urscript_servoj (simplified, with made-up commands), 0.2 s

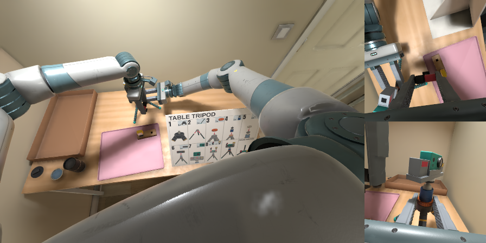R joints 61 22 -114 53 37 47 -147, 713 -8 938, 30 94 -13, 95 -31 0, 40. L joints 80 12 -101 90 80 -77 -35, 585 -20 1000, 0 0 -100, -91 42 0, 54. Torso joints 904. Base. Camera 118 -28 1611, 44 -20 -87, -40 -92 0
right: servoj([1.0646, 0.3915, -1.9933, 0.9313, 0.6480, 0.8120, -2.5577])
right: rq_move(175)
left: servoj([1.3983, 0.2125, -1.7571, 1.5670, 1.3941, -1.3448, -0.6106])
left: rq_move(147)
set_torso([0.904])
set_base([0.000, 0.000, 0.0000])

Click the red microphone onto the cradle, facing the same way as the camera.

right: servoj([1.0681, 0.3922, -1.9966, 0.9346, 0.6460, 0.8077, -2.5553])
right: rq_move(194)
left: servoj([1.4826, 0.1883, -1.7025, 1.4911, 1.4933, -1.4128, -0.8610])
left: rq_move(164)
set_base([0.000, 0.000, 0.0001])
